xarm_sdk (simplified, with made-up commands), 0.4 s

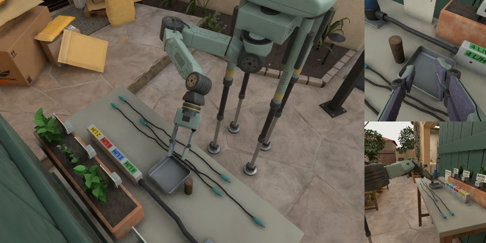R 762 18 944, 77 22 -60, 36 -93 11, 34. Base. Camera 1126 325 1709, -49 -38 -78, -61 79 0
arm.set_servo_cartesian([761.7, 18.3, 943.6, 169.5, -52.1, 29.2])
arm.set_gripper_position(243)
base.move(0.0, 0.0, 0.0)

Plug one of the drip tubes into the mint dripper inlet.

arm.set_servo_cartesian([737.1, 49.5, 946.4, 165.0, -50.4, 48.7])
base.move(0.1, -0.1, 0.0)
